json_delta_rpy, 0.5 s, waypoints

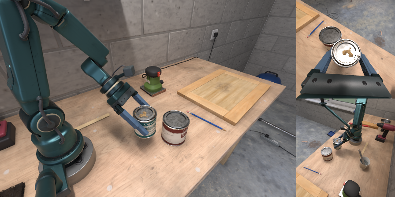R 237 -95 993, 39 -62 -68, -85 -53 0, 70. Camera 53 -331 1302, 49 64 -59, 79 -61 0

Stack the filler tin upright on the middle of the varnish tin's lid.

{"arm": {"position": {"x": 56.6, "y": -20.8, "z": 45.5}, "rotation": {"roll": -0.4, "pitch": 0.1, "yaw": 8.0}, "grip": 0.75}}
